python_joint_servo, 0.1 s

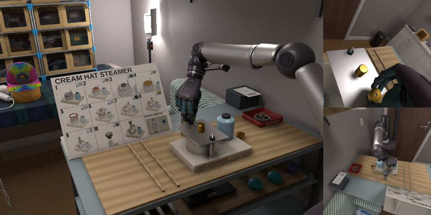R joints 6 50 19 47 20 98 -110, 608 112 130, 0 0 -100, -48 88 0, 24, tips 15 27 125, 24 66 126, 7 67 126, -10 40 66, -22 39 60. Torso joints 593. Base. Camera -161 690 586, 79 -47 -40, -52 -85 -2
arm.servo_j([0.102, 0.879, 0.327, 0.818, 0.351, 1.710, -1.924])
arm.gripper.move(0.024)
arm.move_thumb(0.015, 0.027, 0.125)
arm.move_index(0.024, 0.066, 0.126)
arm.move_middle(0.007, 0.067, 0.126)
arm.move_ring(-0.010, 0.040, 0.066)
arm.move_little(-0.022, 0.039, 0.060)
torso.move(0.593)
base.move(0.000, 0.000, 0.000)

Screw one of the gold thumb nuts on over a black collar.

arm.servo_j([0.109, 0.865, 0.323, 0.842, 0.364, 1.679, -1.896])
arm.gripper.move(0.006)
arm.move_thumb(0.016, 0.047, 0.118)
arm.move_index(0.023, 0.054, 0.122)
arm.move_middle(0.006, 0.058, 0.122)
arm.move_ring(-0.010, 0.040, 0.063)
arm.move_little(-0.021, 0.039, 0.057)
